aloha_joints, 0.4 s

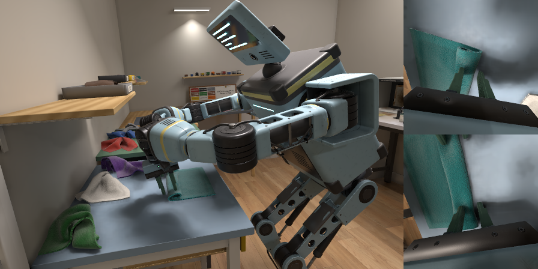R joints 108 22 -76 78 -89 91 -35, 556 -79 782, -20 22 -96, 98 0 -21, 31. L joints 114 18 -86 74 95 -91 -34, 556 66 782, -21 -11 -97, 98 0 -21, 31. Torso joints 309. Base. Camera 570 818 1162, -18 -95 -25, -98 19 -5
[1.997, 0.313, -1.497, 1.293, 1.655, -1.580, -0.587, 0.28, 1.887, 0.390, -1.330, 1.355, -1.547, 1.594, -0.608, 0.28, 0.309, 0.000, 0.000, 0.000]

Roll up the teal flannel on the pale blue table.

[1.992, 0.312, -1.498, 1.290, 1.650, -1.576, -0.590, 0.28, 1.882, 0.389, -1.332, 1.352, -1.550, 1.589, -0.611, 0.28, 0.309, 0.000, 0.000, 0.000]
